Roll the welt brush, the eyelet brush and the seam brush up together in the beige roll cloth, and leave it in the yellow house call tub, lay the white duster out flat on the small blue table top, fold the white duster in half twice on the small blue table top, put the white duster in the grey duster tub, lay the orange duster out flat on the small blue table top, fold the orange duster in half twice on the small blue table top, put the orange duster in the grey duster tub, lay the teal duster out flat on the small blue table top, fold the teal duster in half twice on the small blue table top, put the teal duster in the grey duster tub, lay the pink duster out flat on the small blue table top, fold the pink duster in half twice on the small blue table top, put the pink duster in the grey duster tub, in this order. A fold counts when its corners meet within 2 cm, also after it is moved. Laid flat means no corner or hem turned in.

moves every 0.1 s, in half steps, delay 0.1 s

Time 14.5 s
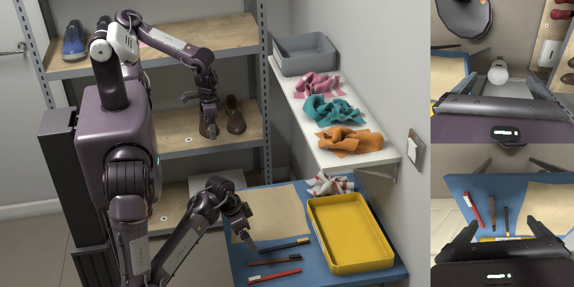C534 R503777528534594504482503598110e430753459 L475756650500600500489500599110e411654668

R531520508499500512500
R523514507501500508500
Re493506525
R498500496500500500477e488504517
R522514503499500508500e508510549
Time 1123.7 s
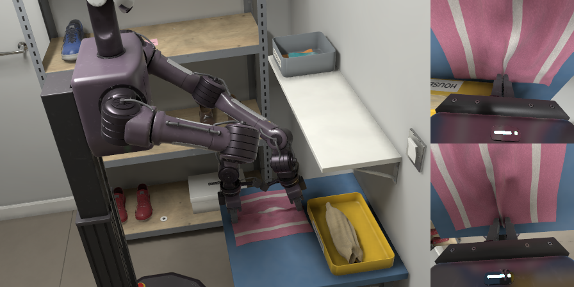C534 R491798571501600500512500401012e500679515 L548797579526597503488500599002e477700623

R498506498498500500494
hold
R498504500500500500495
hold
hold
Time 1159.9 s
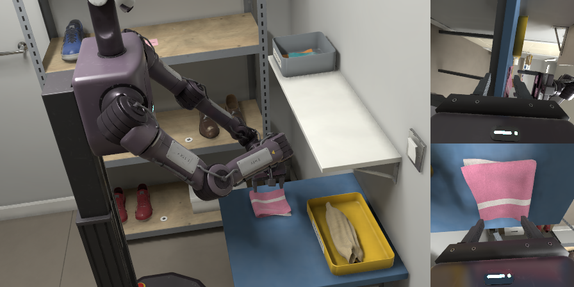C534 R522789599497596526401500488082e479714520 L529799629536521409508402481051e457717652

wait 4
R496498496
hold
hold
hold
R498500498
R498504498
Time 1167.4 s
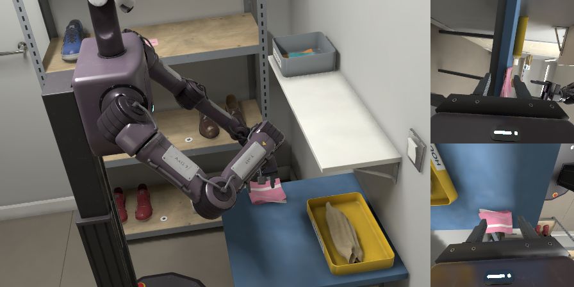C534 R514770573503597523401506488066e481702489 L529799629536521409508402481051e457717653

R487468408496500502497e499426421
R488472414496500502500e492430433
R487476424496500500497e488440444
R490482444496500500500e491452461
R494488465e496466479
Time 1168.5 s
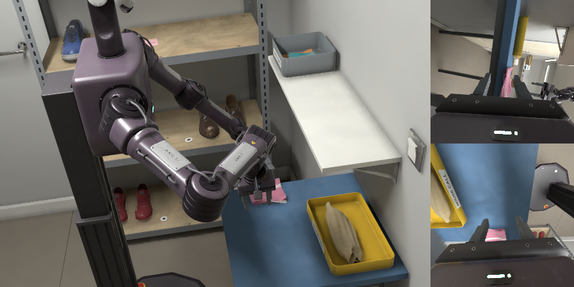C534 R511762547503598518401505488060e478682469 L529799629536521409508402481051e457717653

R498498502
hold
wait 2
L497496494
L497496488500500500497e498494516
L500494482e495492526
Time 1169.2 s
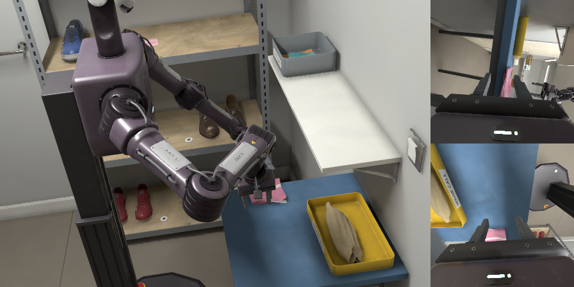C534 R511762547503598518401505488060e478682469 L529799628536521409508402481051e457717654

L500494480e496494520
L499496476e497496510
L501496476e500498504
R498500500 L501496478e500500498
L502494482e502500496
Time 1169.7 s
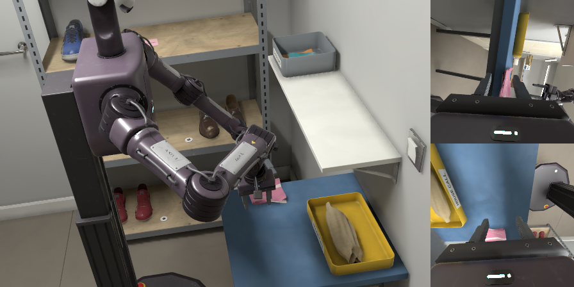C534 R511762547503598518401505488060e478682469 L530799622536521409508402481048e455716658

L500496484e503500494
L502494482500500500497e505500495
L500496484e505500495
L500494486e503500494
L499494490
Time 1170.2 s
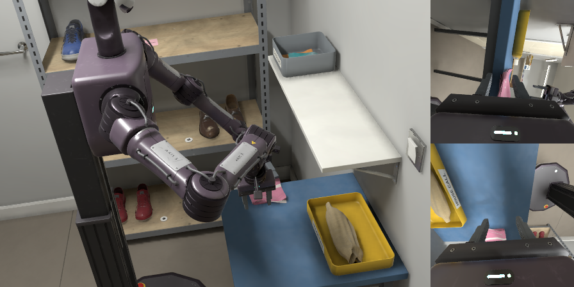C534 R511762547503598518401505488060e478682469 L532798618536521409508402481045e455716659

hold
L496496498
L498496498500500500493
L498496500
L496494500
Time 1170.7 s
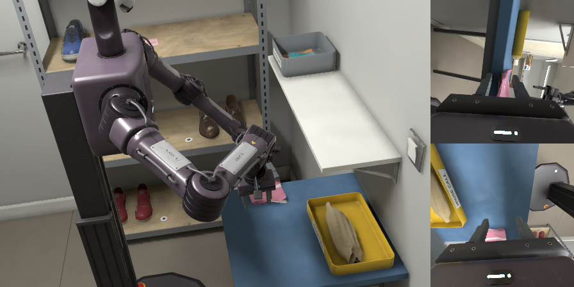C534 R511762547503598518401505488060e478682469 L532798617536521409508402481044e455716659

hold
L496496500
hold
L496496498500500500494
hold
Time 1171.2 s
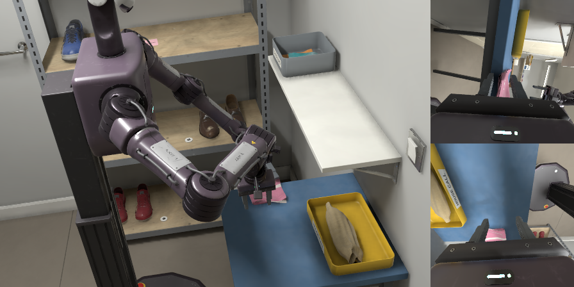C534 R511762547503598518401505488060e478682469 L532798617536521409508402481032e455716660

hold
hold
L498496500500500500495
L498494500
L496494500500500500495
hold
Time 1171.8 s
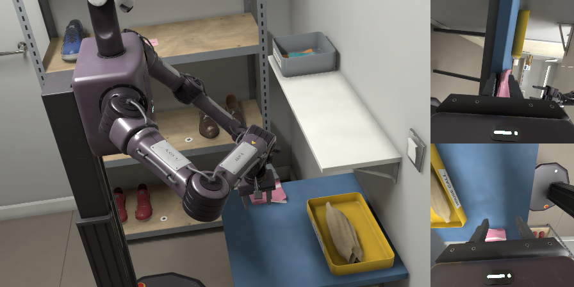C534 R511762547503598518401505488060e478682469 L532798617536521409508402481022e455715660

hold
hold
L498496500500500500494
hold
L498496500
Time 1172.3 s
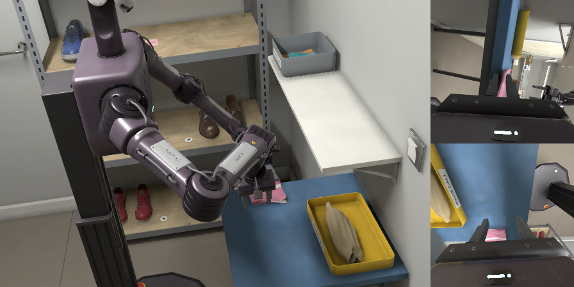C534 R511762547503598518401505488060e478682469 L532797617536521409509402481016e455715660

hold
L496498500500500498495
hold
L496496500500500500500
hold
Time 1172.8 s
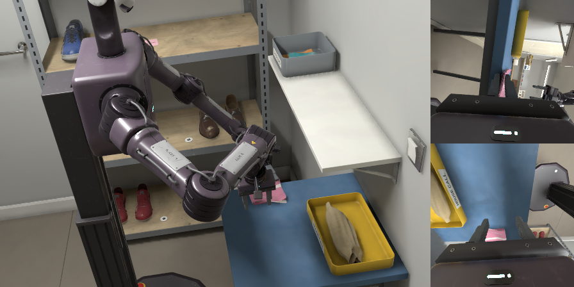C534 R511762547503598518401505488060e478682469 L532798617536521409508402481011e455716660

L496496500500500500496
hold
hold
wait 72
L494496499
hold
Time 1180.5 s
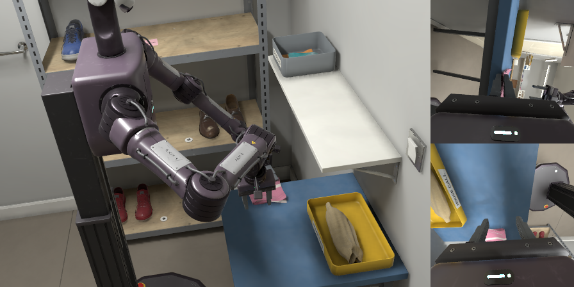C534 R511762547503598518401505488060e478682469 L531797617536521409508402481005e454715661

hold
hold
L500498500500500500504
L502498498
hold
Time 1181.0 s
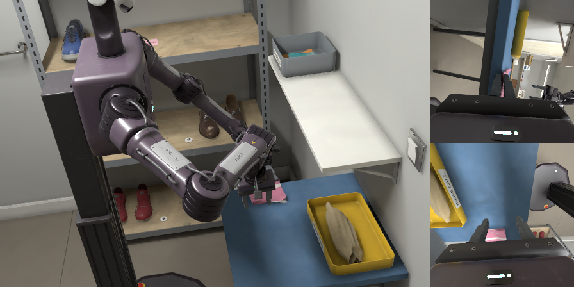C534 R511762547503598518401505488060e478682469 L532797617536521409508402481008e455716660

hold
L498496500500500500495
hold
hold
hold
hold
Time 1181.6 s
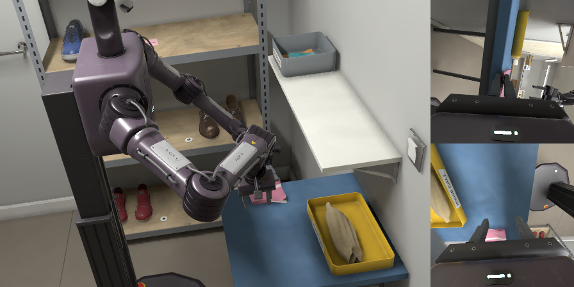C534 R511762547503598518401505488060e478682469 L532797617536521409508402481004e455715659

hold
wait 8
L496496500504500500500
L496492498508500501500
L496486498512500501500
L494480497516500500500
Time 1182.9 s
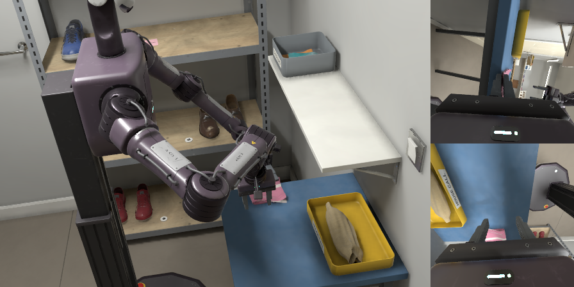C534 R511762547503598518401505488060e478682469 L532797617536525410509403477004e453713667

L492476499522500501500
L492474499524500503500
L494472499526500503500
L492472497526502503500
L490472499526502503500
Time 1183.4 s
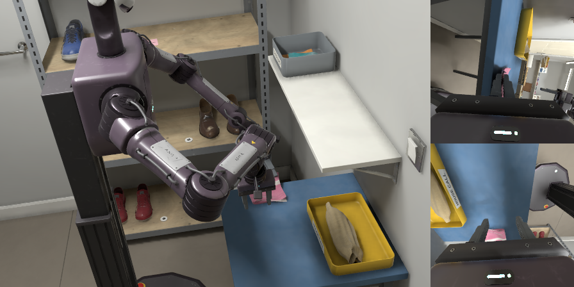C534 R511762547503598518401505488060e478682469 L531790617536544418511411456004e450700683

L490470501526500503500
L488468501528500503500
L486464500532502504500
L484460502534502504500
L479458504536500504500
